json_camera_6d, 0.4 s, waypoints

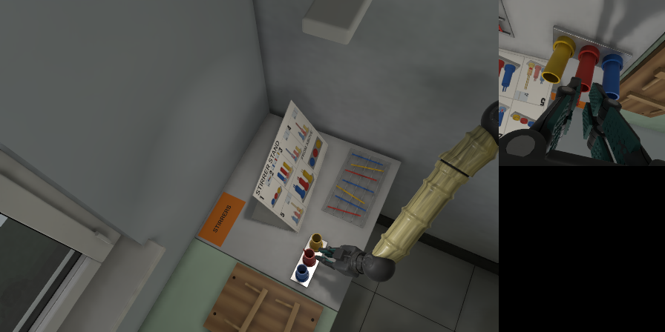R 247 296 1289, -46 10 88, -45 83 -33, 15. Base. Camera 1467, -13 -45 -88
{"arm": {"position": [0.247, 0.296, 1.289], "rotation": [0.763, 0.548, 0.342, -0.450, 0.831, -0.327], "gripper": 0.015}, "base": [0.000, 0.000, 0.000]}

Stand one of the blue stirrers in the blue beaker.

{"arm": {"position": [0.279, 0.275, 1.288], "rotation": [0.926, 0.063, 0.372, -0.004, 0.987, -0.158], "gripper": 0.015}, "base": [0.000, 0.000, 0.000]}
